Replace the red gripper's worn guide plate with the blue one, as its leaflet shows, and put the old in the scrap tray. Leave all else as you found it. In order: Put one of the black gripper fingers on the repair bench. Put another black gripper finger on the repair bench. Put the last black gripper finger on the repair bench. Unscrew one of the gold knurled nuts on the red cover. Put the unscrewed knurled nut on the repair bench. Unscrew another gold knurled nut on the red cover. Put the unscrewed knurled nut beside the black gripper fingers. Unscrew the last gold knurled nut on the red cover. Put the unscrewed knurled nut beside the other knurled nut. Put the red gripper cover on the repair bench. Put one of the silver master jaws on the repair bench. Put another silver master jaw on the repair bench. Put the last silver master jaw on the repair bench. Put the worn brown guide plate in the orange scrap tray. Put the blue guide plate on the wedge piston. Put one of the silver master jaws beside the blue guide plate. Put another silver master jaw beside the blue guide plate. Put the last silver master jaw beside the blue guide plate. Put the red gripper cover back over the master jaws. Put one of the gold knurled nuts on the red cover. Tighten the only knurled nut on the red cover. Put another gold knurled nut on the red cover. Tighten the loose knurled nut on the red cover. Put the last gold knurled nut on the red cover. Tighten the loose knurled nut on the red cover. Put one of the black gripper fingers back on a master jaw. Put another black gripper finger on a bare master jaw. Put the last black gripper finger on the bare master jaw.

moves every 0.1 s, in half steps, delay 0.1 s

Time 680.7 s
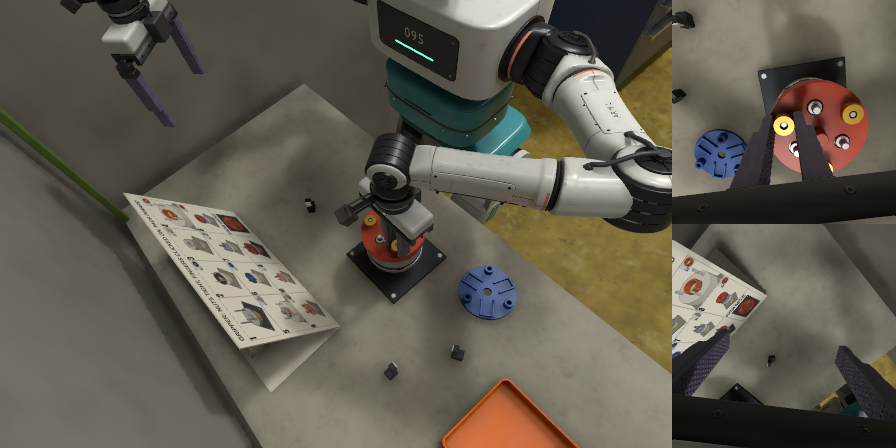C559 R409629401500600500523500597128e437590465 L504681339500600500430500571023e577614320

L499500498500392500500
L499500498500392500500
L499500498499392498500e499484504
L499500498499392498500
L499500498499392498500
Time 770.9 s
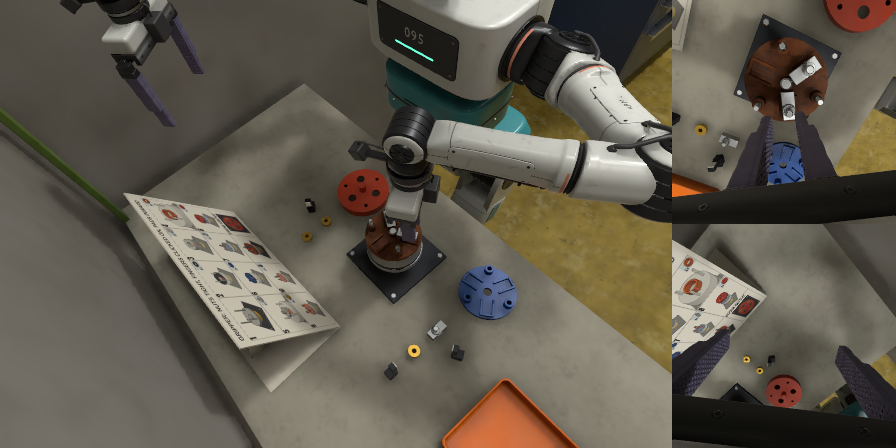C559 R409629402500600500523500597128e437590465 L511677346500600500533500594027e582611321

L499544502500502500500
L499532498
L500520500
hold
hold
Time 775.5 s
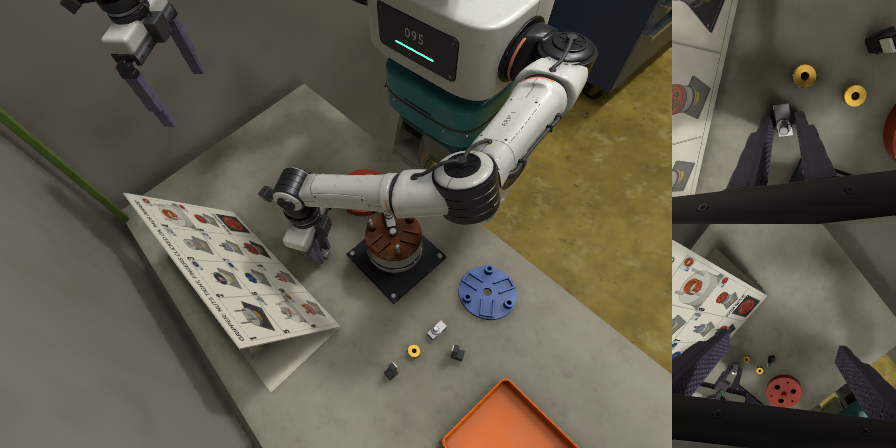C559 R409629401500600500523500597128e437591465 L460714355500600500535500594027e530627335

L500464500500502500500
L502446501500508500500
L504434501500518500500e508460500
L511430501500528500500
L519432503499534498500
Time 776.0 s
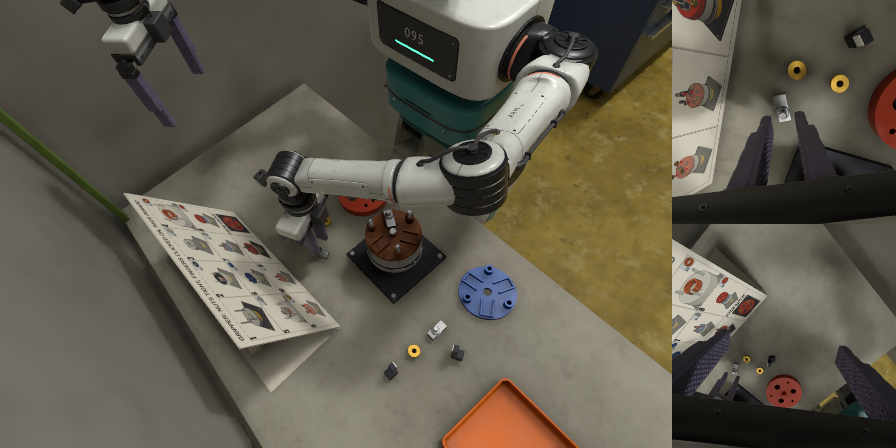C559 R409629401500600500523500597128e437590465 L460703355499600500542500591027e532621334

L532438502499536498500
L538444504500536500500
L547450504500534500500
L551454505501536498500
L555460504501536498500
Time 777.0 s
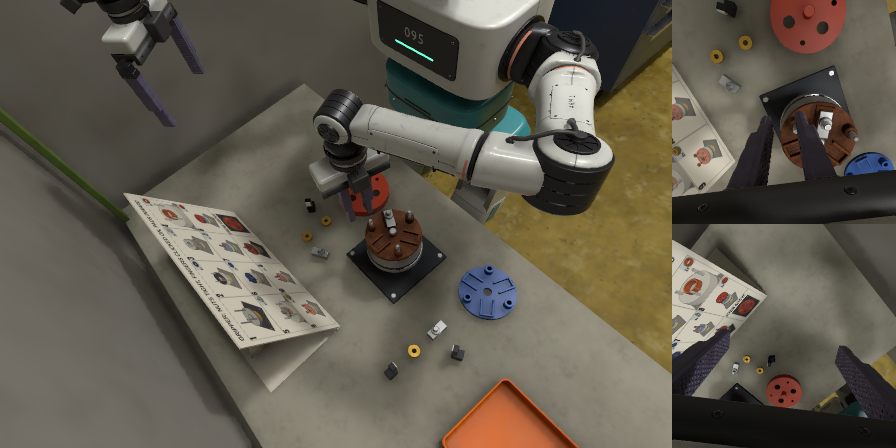C559 R409629401500600500523500597128e437590465 L488676358499600500592501540027e555609325

L559504505499532498500e546502488
L551518505501530498500e539508490
L530534504501518498500
L509546502
L500540500
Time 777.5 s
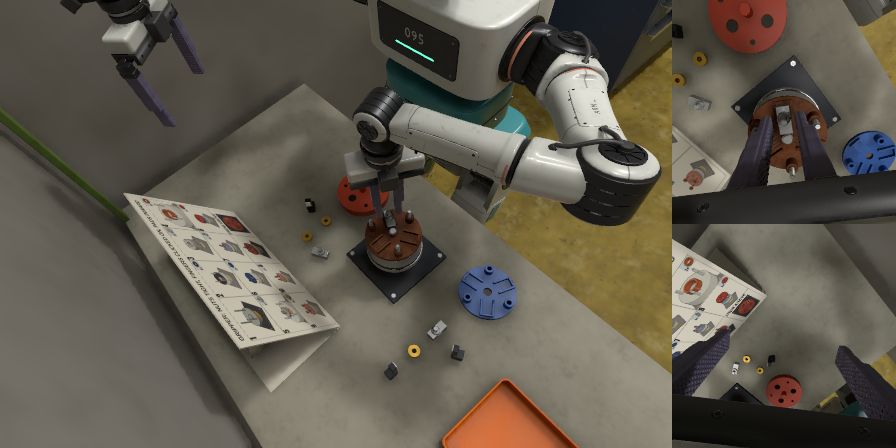C559 R409629401500600500523500597128e437590465 L501681359500600500599500516027e566611322

L500526500
L500514500500500500500
hold
hold
L500500500500500500473
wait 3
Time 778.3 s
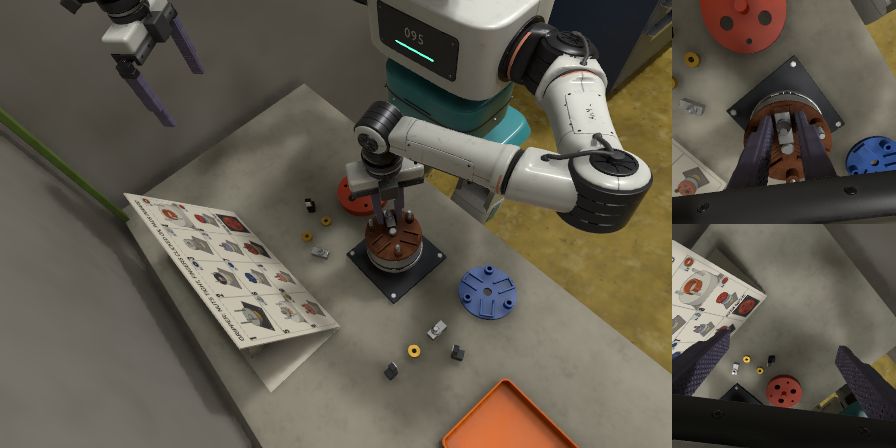C559 R409629401500600500523500597128e437590465 L501686359500600500599500516027e565614321

hold
hold
hold
hold
L500486500
L500472500
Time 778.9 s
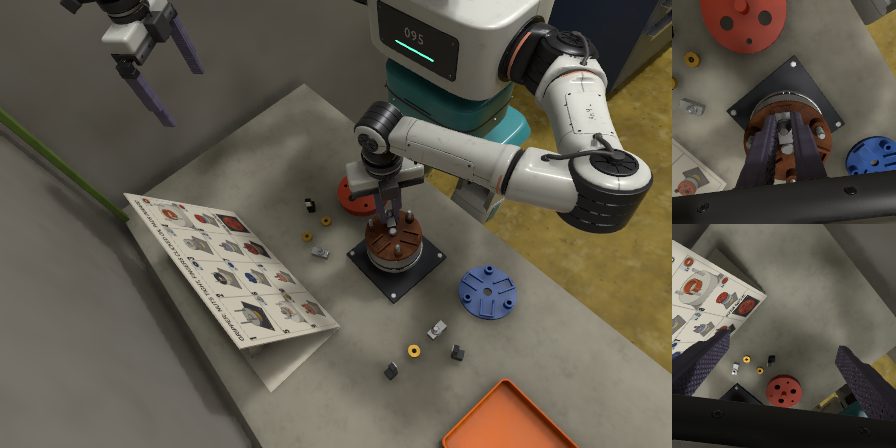C559 R409629401500600500523500597128e437590465 L501686359500600500599500516017e565614321

L500454500
L499444496
L498450478
L496464454
L494484425e526502495
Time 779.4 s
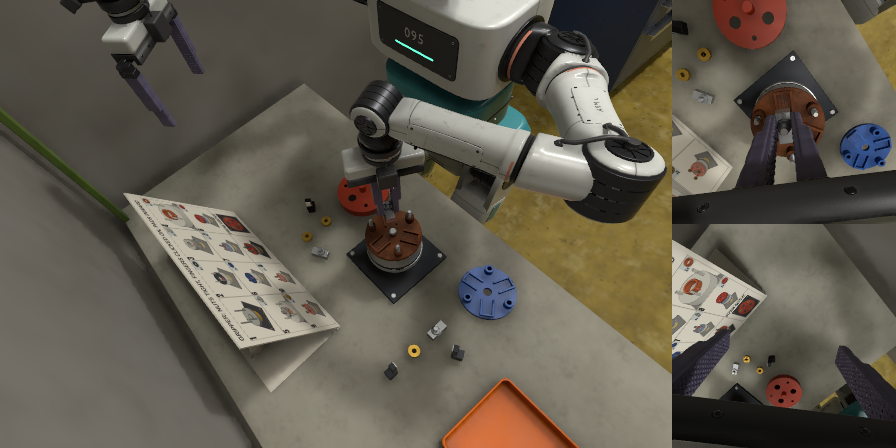C559 R409629402500600500523500597128e437590465 L501674357500600500599500516017e567610322

L494500402e529508494
L494516394
L493530396
L492544403
L493558411
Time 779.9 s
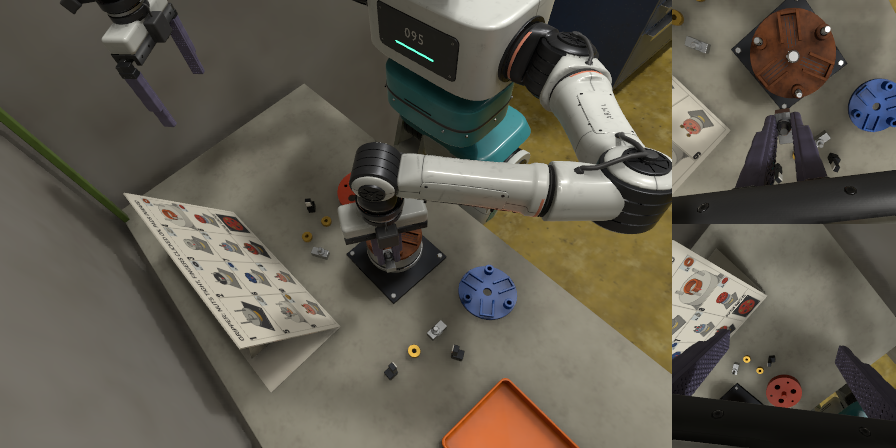C559 R409629401500600500523500597128e437590465 L499675331500600501599500516017e573614320

L495572421
L494584433
L495594450
L497598466e491534496
L497588482e493530498
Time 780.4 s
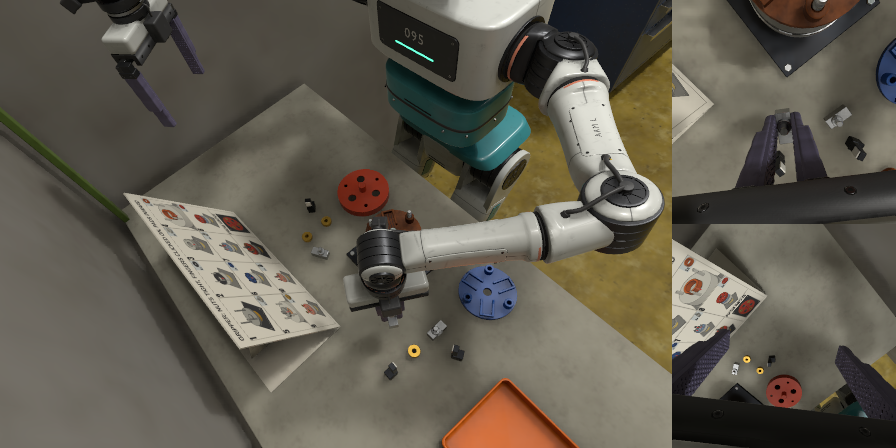C559 R409629401500600500523500597128e437590465 L498696311501600501599499516017e572624318

L498572492e498528499
L499548498e496518499
L500528500
L499512502
hold
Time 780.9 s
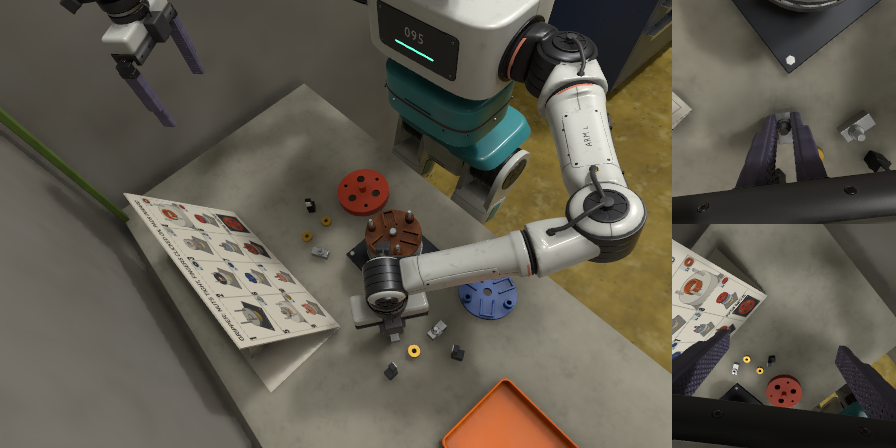C559 R409629401500600500523500597128e437590465 L498714308500600500599500516017e571630318

hold
hold
L500500500500500500514
L500500500500500500510
hold
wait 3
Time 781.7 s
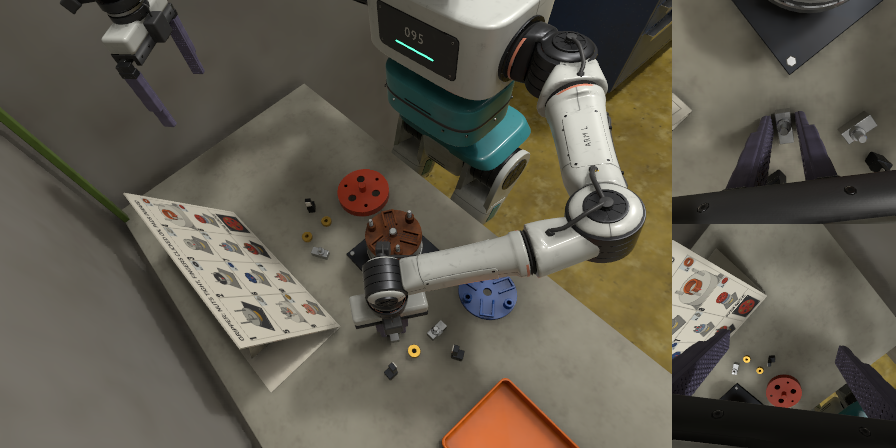C559 R409629401500600500523500597128e437590465 L498714308500600500599500516028e571631318

L500492500
L500476500
L500454500
L501430502
L502414506500500500540
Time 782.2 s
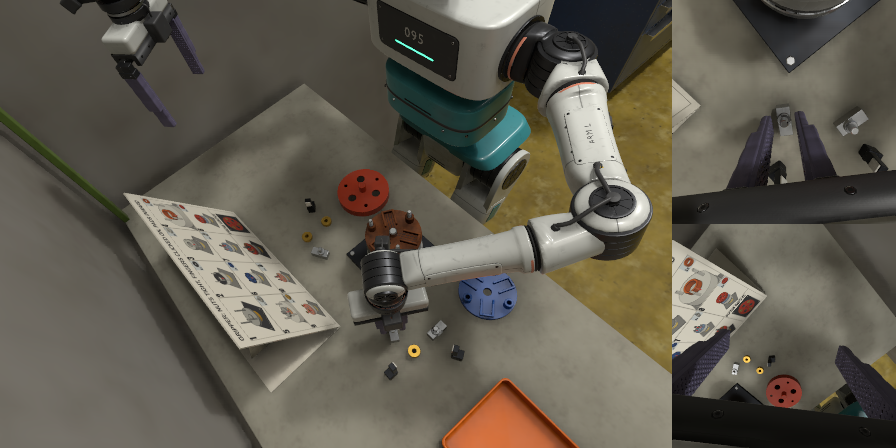C559 R409629401500600500523500597128e437590465 L498706308500600500599500516027e572629318

L501406512500500500540
L502404524500500500540
L505408540502500499540e504456507
L507420556501500498540
L508434575499500498540
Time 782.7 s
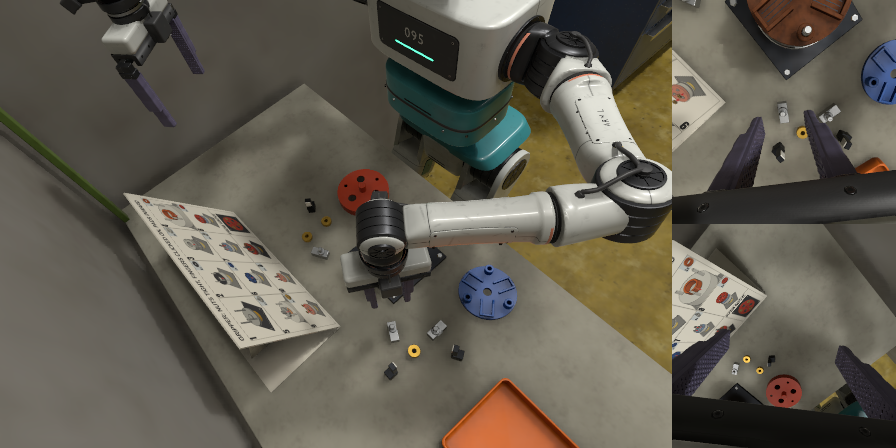C559 R409629401500600500523500597128e437590465 L499681316499600500599501516059e574618319

L509454589500500500540
L511476596502500499540
L511498596502500499540
L508514593502500499540
L508522577502500499524
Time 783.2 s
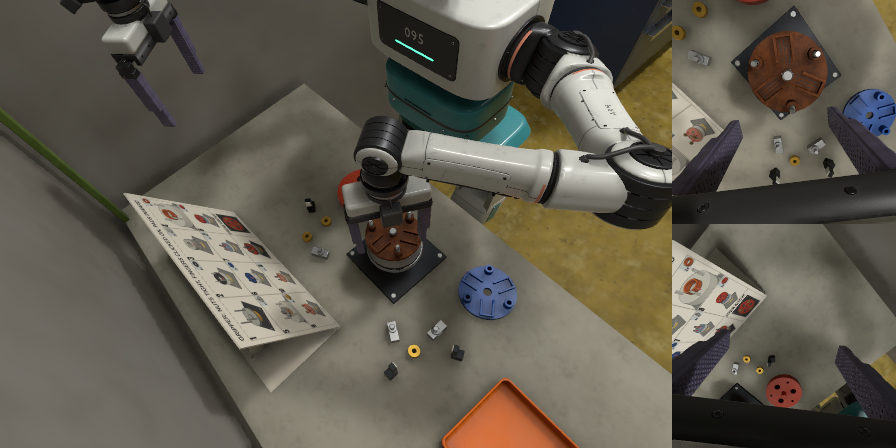C559 R409629401500600500523500597128e437590465 L501672338499600499599501516104e574612321

L506524552
L503518528
hold
hold
hold
hold
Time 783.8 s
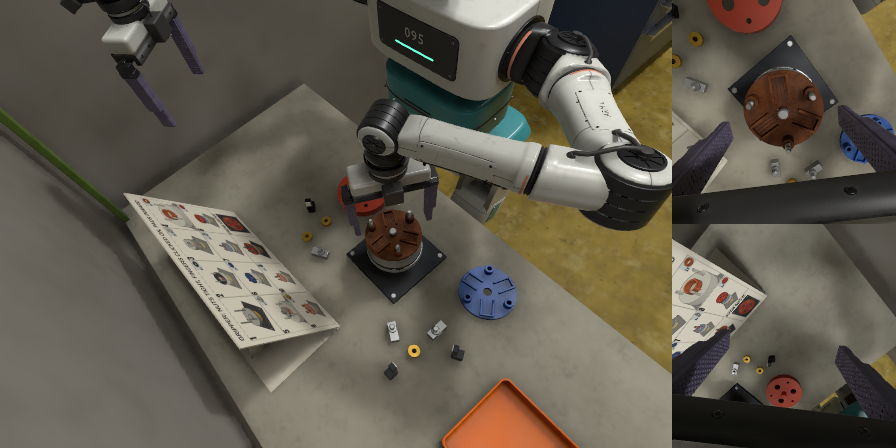C559 R409629401500600500523500597128e437590465 L502677351500600500599500516128e571613321

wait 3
L498502499
hold
L500500500
hold
hold
L500516500
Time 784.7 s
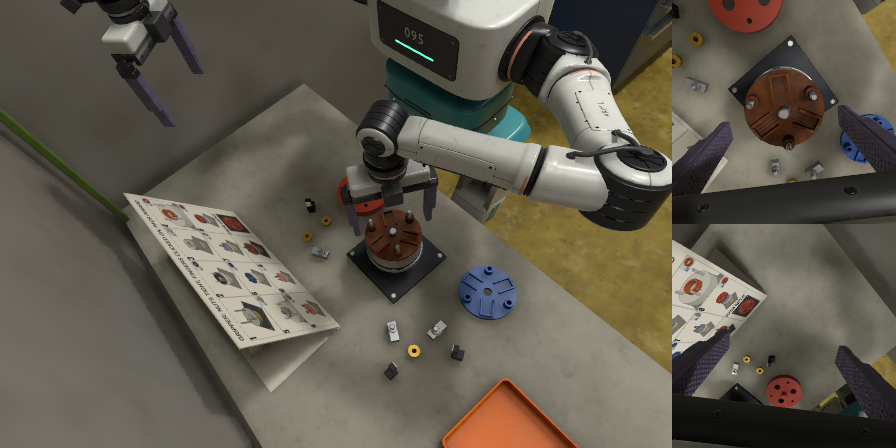C559 R409629401500600500523500597128e437590465 L502677350500600500599500516128e571613321

L500532500e498508499
L501544502e498508499
L501548502e497516497
L500542500
L499528498
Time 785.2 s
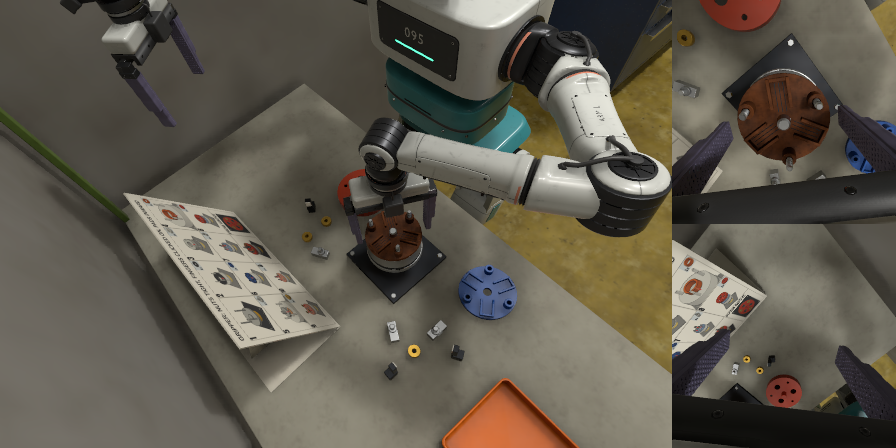C559 R409629401500600500523500597128e437590465 L502687351500600500599500516128e571616320

L502512499
hold
L500500500
L498500501500500500460
L500500500500500500460
L500500500500500500460
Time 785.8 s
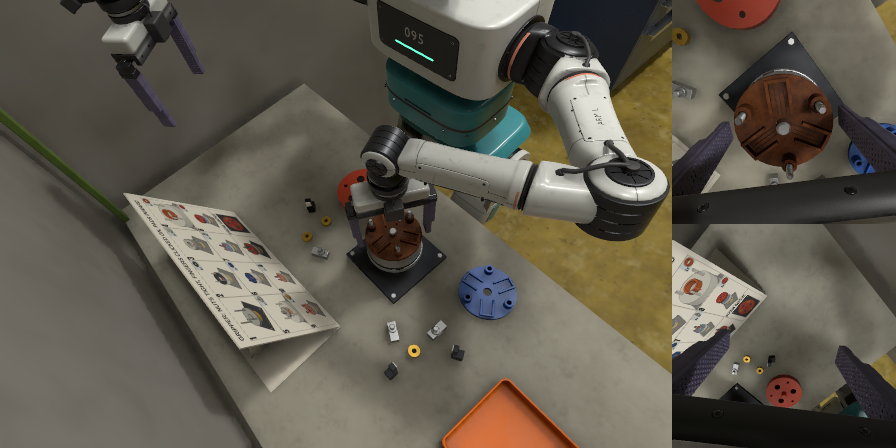C559 R409629401500600500523500597128e437590465 L502690351500600500599500516128e571617320

L500500500500500500460
L500500500500500500490
L500500500500500500490
L500500500500500500490
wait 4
L500490500
L500478500
L500470500
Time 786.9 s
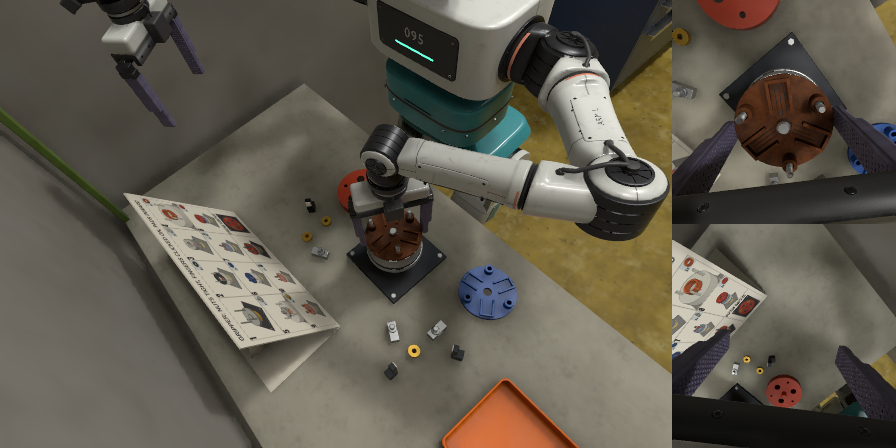C559 R408629401500600500523500597128e437590465 L502688351500600500599500516115e571617320

L500464500
L500456500
L501450498500498500500
L506456484500488500500
L515468465500476500500
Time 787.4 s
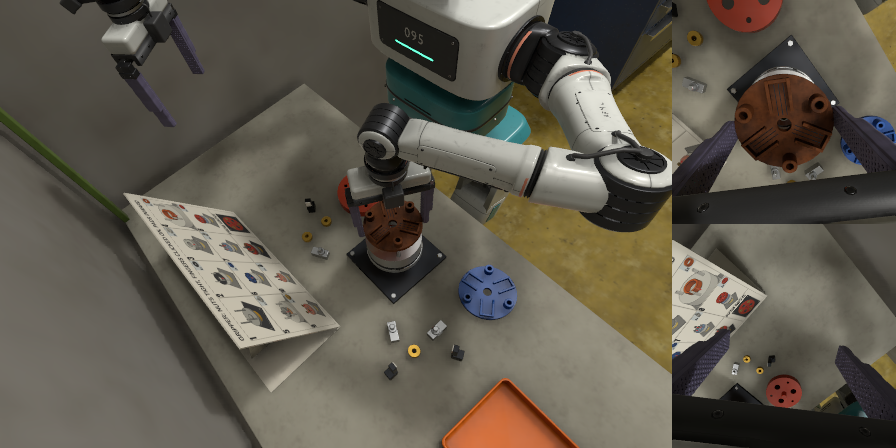C559 R408629401500600500523500597128e437590465 L502677350500600500598500518115e571613321

L527484439500462500500
L536498418500450500500e558504499
L540508409499446498500
L539512407499446498500
L542516408498446501500
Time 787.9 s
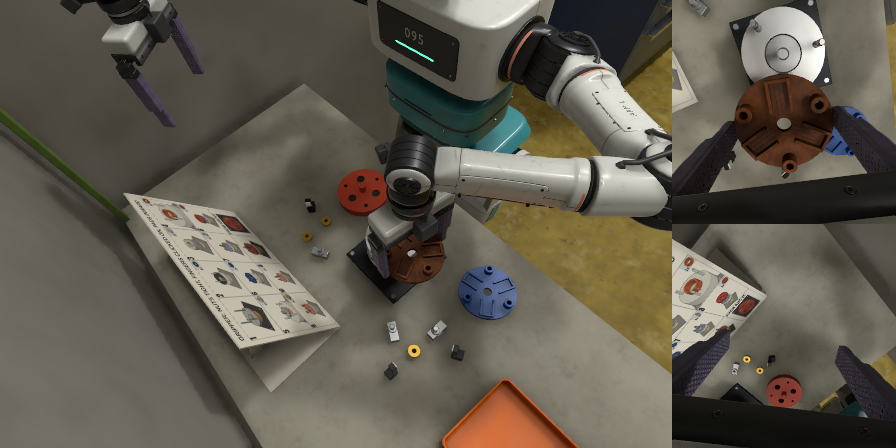C559 R409629401500600500523500597128e437590465 L511676330500600500582500557115e584614320

L542518408498444501500
L540518409500444500500
L540520409500446500500
L540522409498446499500
L538524409498446499500e515508502
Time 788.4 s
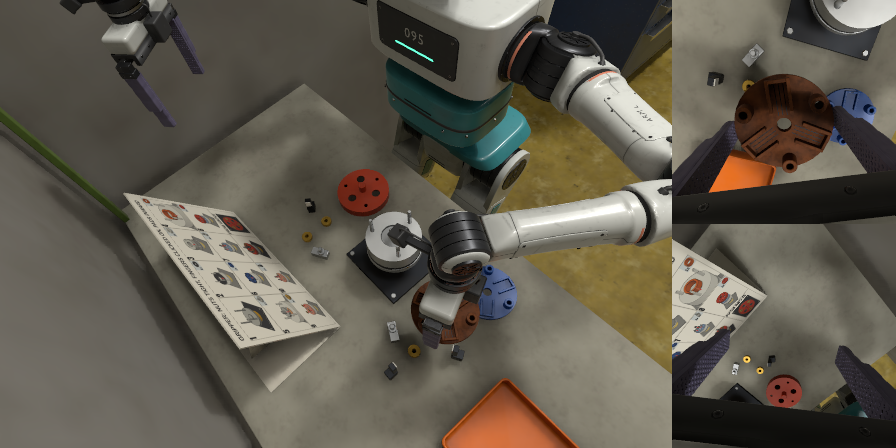C559 R408629401500600500523500597128e437590465 L523681304500600501541499591115e596620321

L538524409498446501500e511506501
L538524409498446501500e504504501
L540524409498444499500
L538524409498444499500
L538528411498446501500
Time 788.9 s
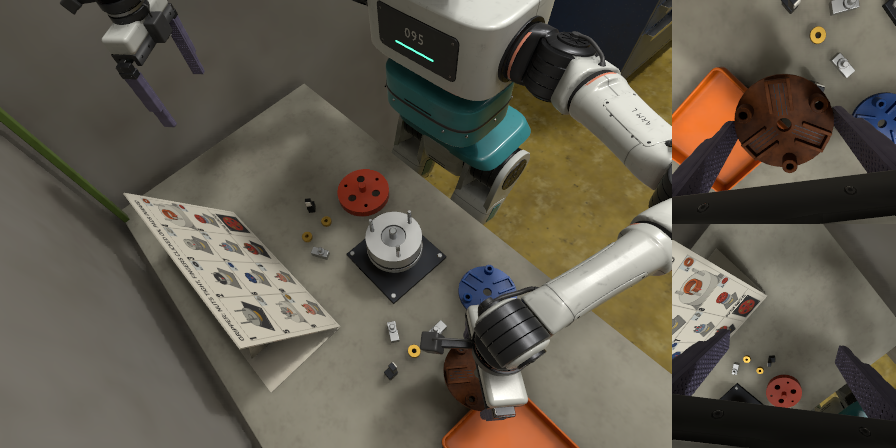C559 R409629401500600500523500597128e437591465 L533688281500600501494499600115e597623321

L536528412498448501500
L535528414498448501500
L529528422498452499500
L522524442498464499500
L513516463496476499500
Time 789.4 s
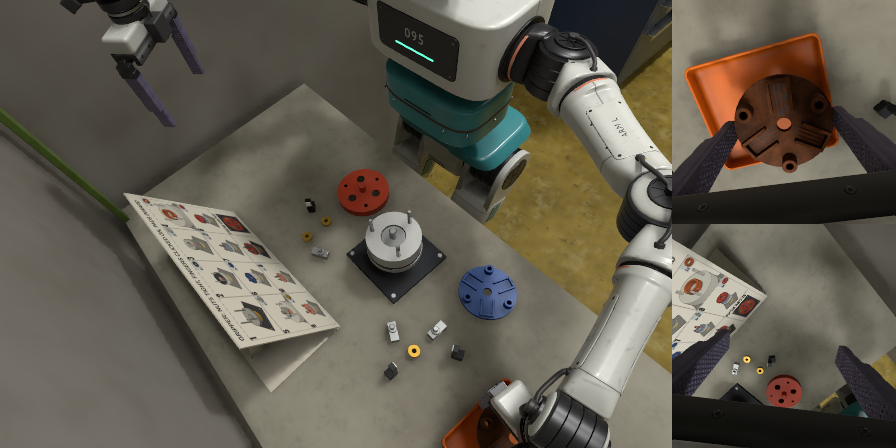C559 R409629401500600500523500597128e437590465 L545697256500600501443499582115e587626319

L504506482
L499500496498498501500
hold
L498498501
L500500500
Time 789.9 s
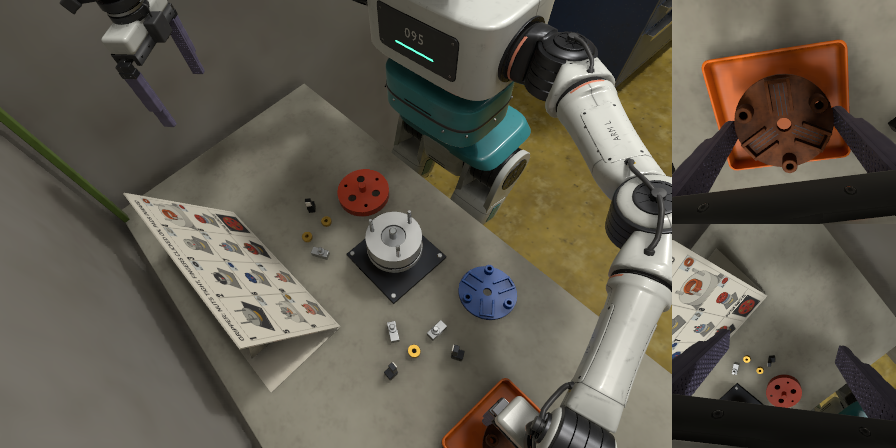C559 R409629401500600500523500597128e437590465 L546699253500600499437501577115e584628318

L501510498
L501522496
L501536496
L501546498
L502544499
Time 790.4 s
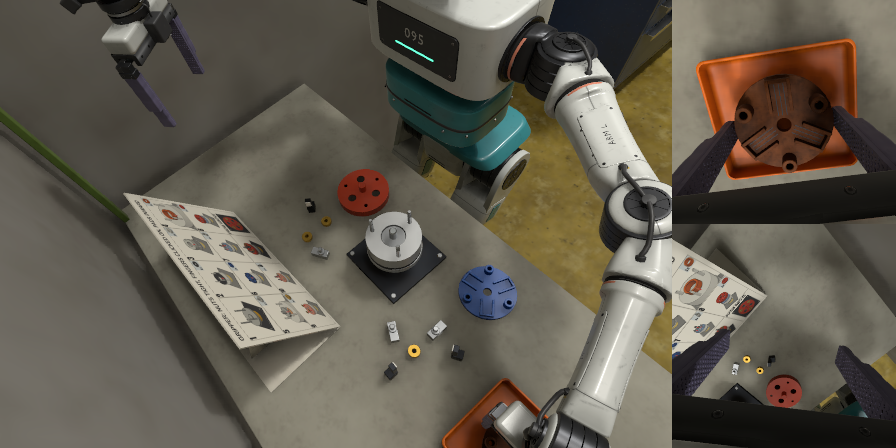C559 R409629401500600500523500597128e437590465 L547706252500600500437500577115e583630318

L500538500
L500528500
L500520500500500500515
L500510500
hold
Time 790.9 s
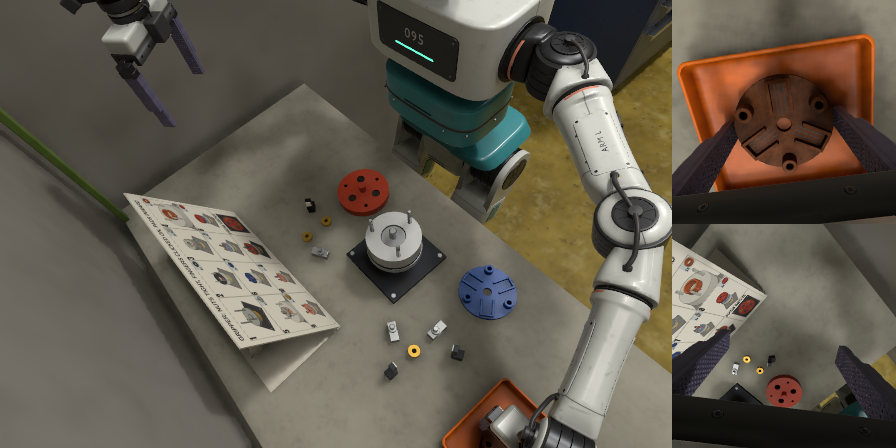C559 R409629401500600500523500597128e437590465 L547714252500600500437500577115e581635318

hold
L500500500
hold
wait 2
L500482500
L501464502
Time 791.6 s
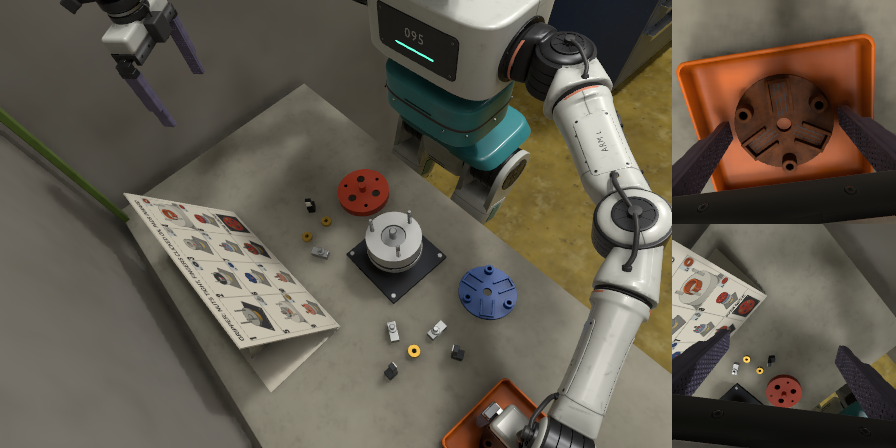C559 R409629401500600500523500597128e437590465 L547714252500600500437500577128e581635318

L500456506
L500456515
L503464541
L504474569e578474512
L505480590
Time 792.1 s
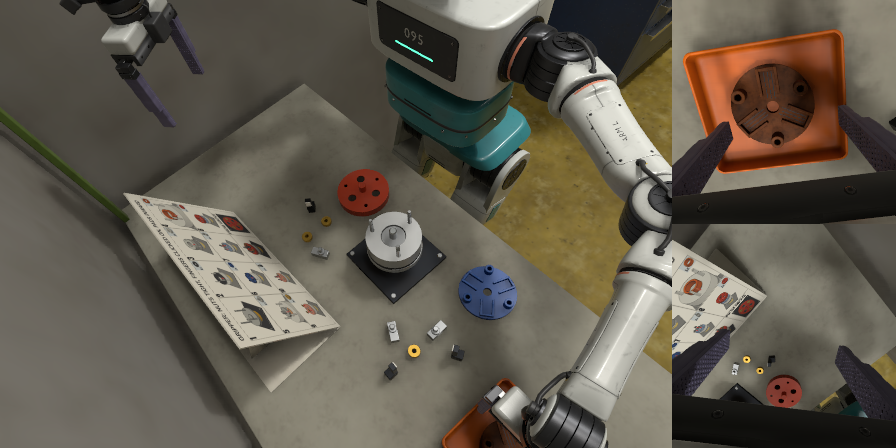C559 R408629401500600500523500597128e437590465 L547704257500600499437501577128e589629319

L503484605
L504488609
L504492609
L505494611
L505496611
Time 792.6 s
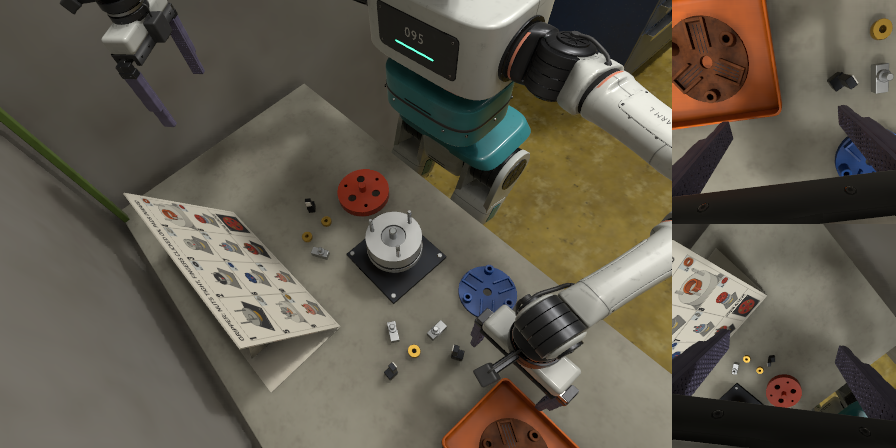C559 R409629401500600500523500597128e437590465 L548700284500600498437501577128e611628325

L504496609
L504498609
L504502607
L504506600
L504508578
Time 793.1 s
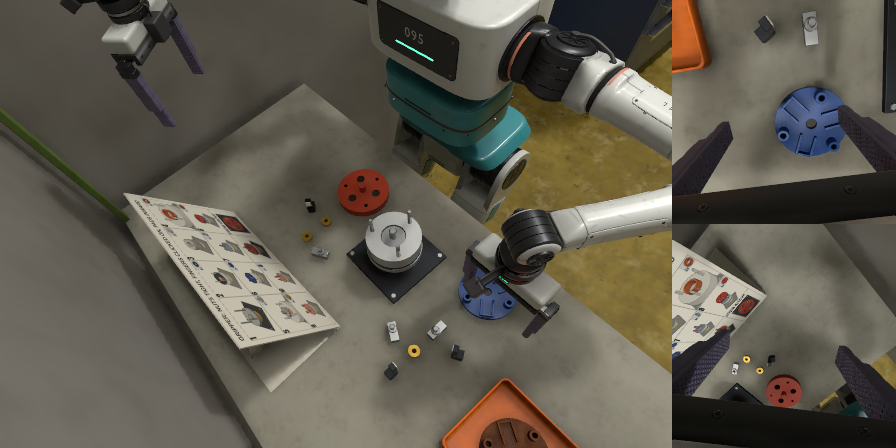C559 R409629401500600500523500597128e437590465 L548699317500600498437501577128e622632332

L503510551
L501508527
hold
hold
L500502500502500499500
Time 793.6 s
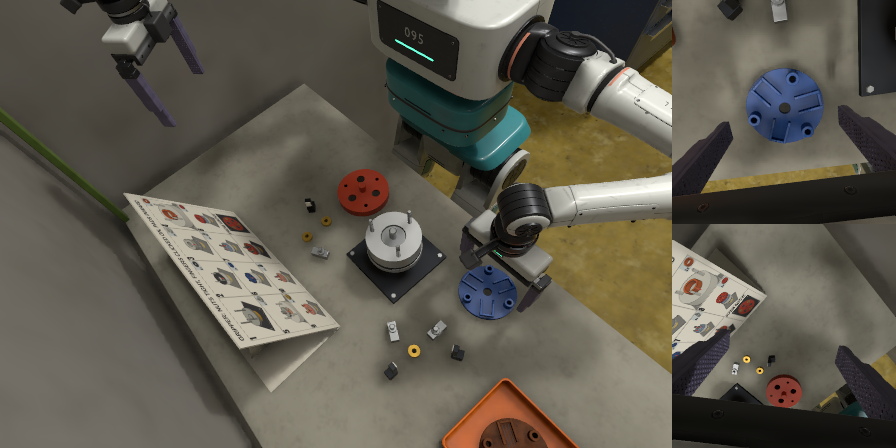C559 R409629401500600500523500597128e437590465 L549701326500600499437501577128e624633333

hold
L498510501
L498522499
L498536499
L498546499
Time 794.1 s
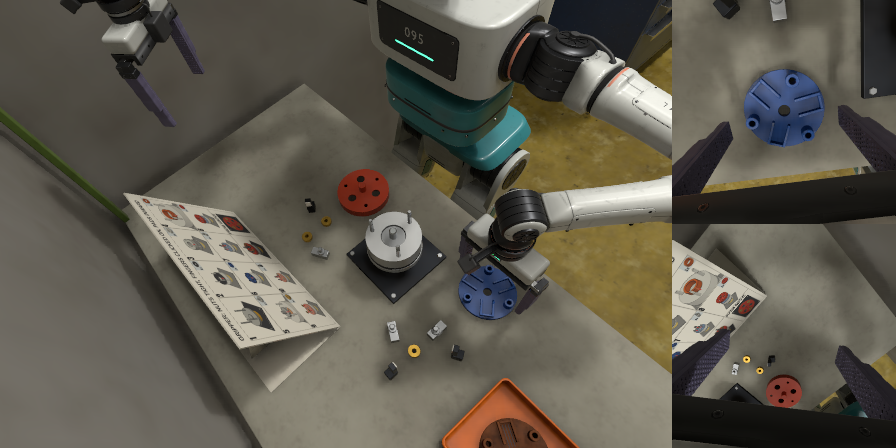C559 R409629401500600500523500597128e437590465 L548704326500600500437500577128e623633332

L498546499
L500538500
L500528500
L500520500
L500512500
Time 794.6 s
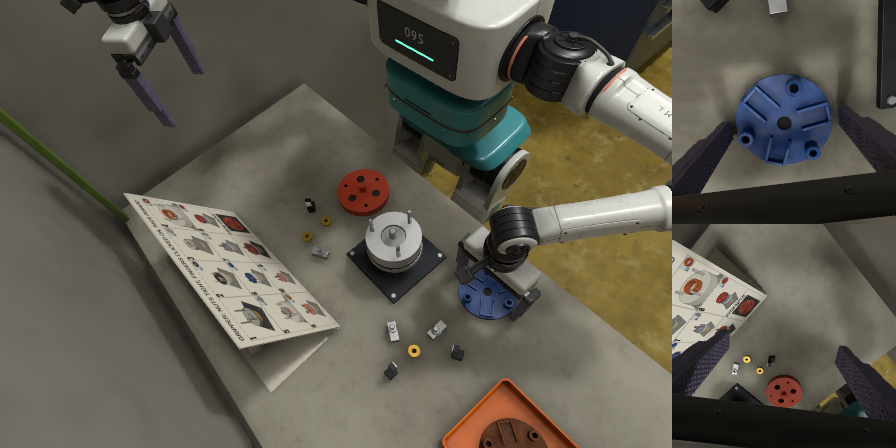C559 R409629401500600500523500597128e437590465 L548715326500600500437500577128e622634331

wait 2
L500498500500500500460
L500500500500500500460
L500500500500500500460
L500500500500500500460
L500500500500500500490
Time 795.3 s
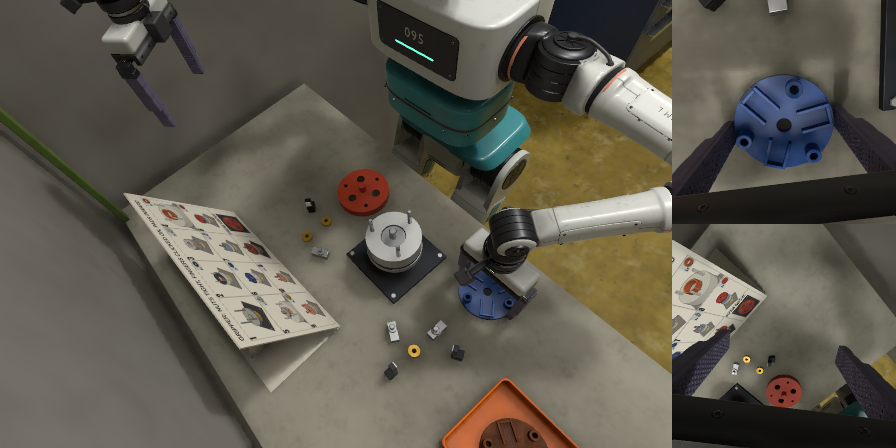C559 R409629401500600500523500597128e437590465 L548716326500600500437500577115e622634331

L500500500500500500490
L500500500500500500490
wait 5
L500482500500502500500
L500460500500504500500
L495432503500512500500
L489410507500522500500
L476400513500526500500
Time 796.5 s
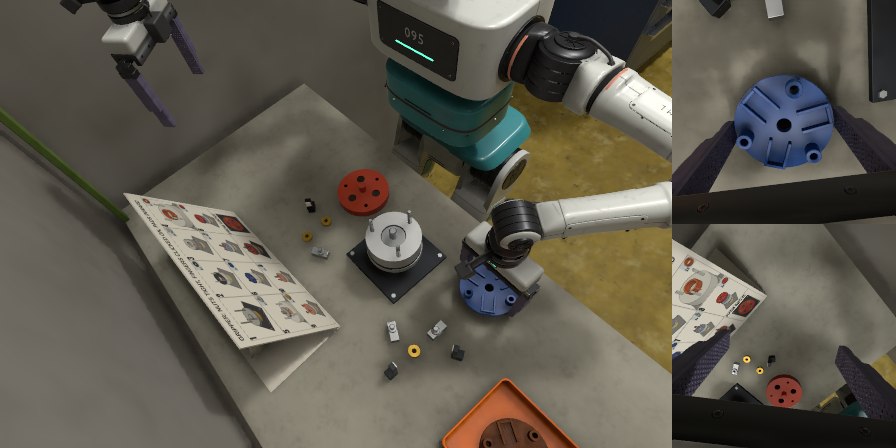C559 R409629401500600500523500597128e437590465 L548707326500600500440500580115e622633332

L464402520500528500500e461468479
L450410528500528500500e445458471
L437422534500528500500e430450469
L426438541501528498500
L417452545502528499500
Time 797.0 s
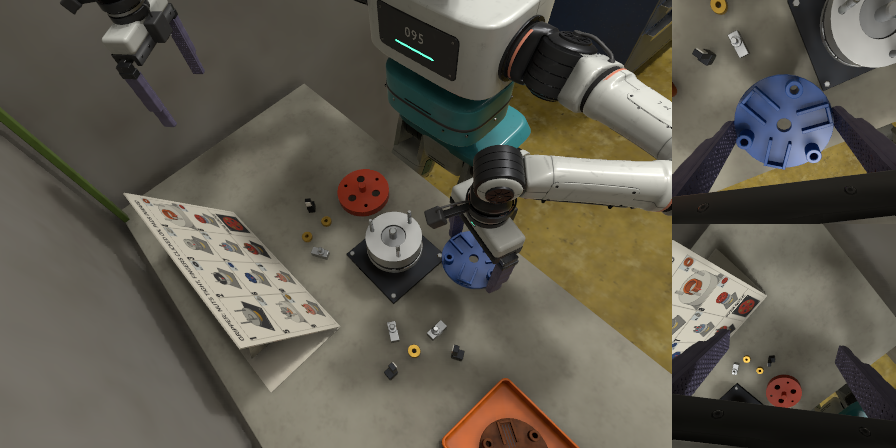C559 R409629401500600500523500597128e437590465 L536682332500600500463500593115e611624326

L410468549501526502500
L408480550501526502500
L410494549501526502500e400466498
L417506545501524502500
L438512533499520502500
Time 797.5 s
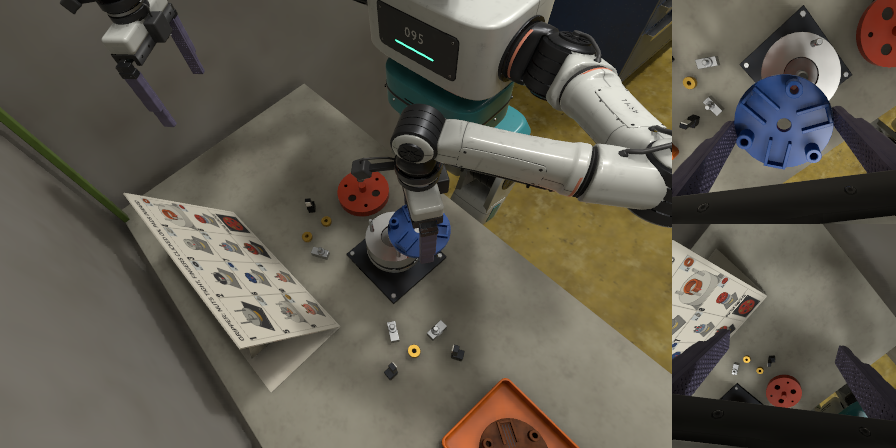C559 R409629401500600500523500597128e437590465 L514674344501600500486500599115e582612321

L462514521501512502500
L482508509501506502500
hold
hold
hold
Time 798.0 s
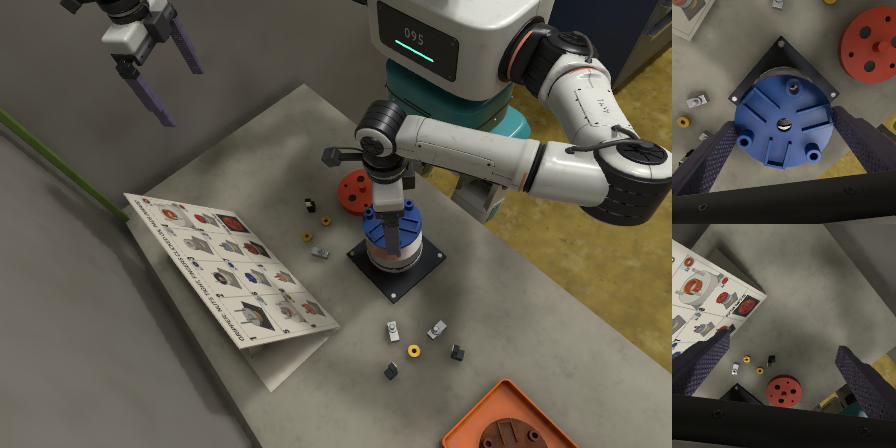C559 R409629401500600500523500597128e437590465 L502677351500600500500500600115e571611321

hold
L499502498
L499506498
L502508499
L502508499
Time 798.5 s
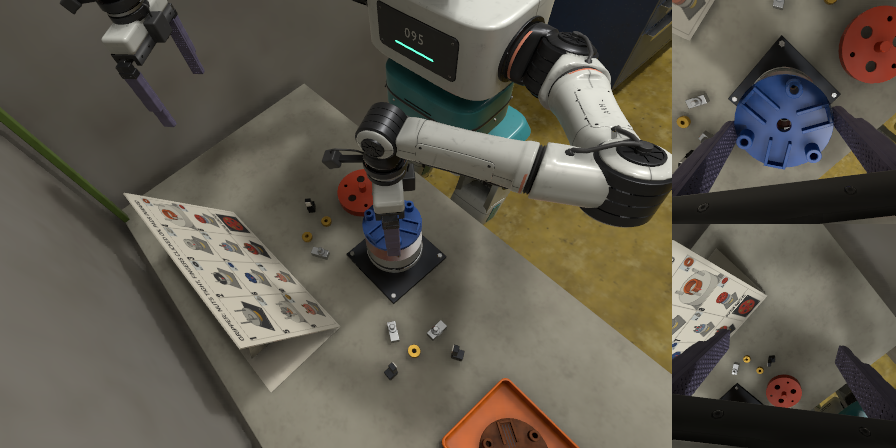C559 R409629401500600500523500597128e437590465 L502678350500600500499500600115e571612321

L500508500
L498508501
L500510500
L501510502
L501508502
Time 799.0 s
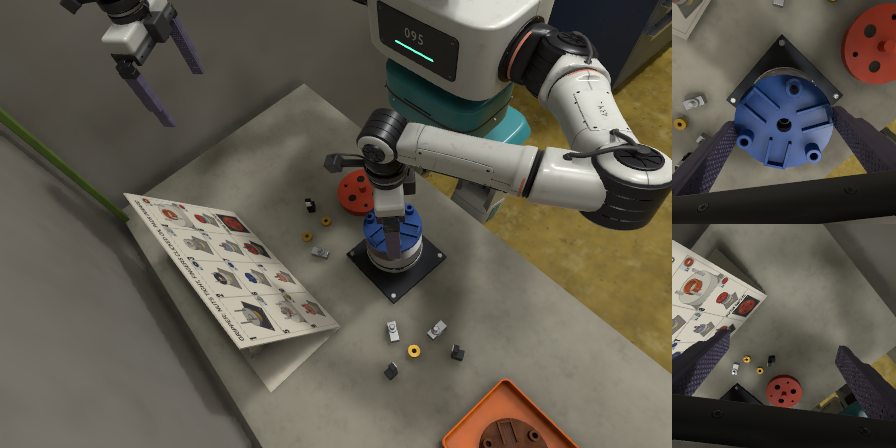C559 R408629401500600500523500597128e437590465 L502681350500600500499500600115e571613321

L500508500
L500508500
L500510500
L500510500
L500508500
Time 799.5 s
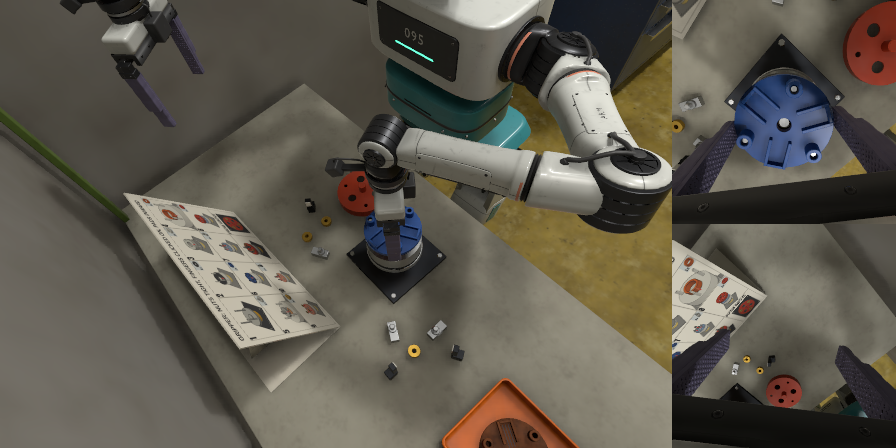C559 R409629401500600500523500597128e437590465 L502684350500600500499500600115e571614321

L500508500
L500510500
L500508500
L500508500
L500508500
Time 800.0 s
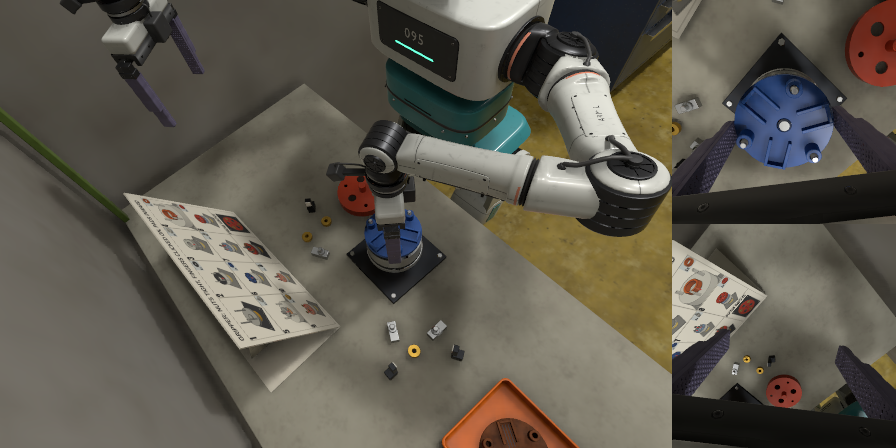C559 R409629401500600500523500597128e437590465 L502687350500600500499500600115e571615320

L500508500
L500508500
L500508500
L500504500
hold
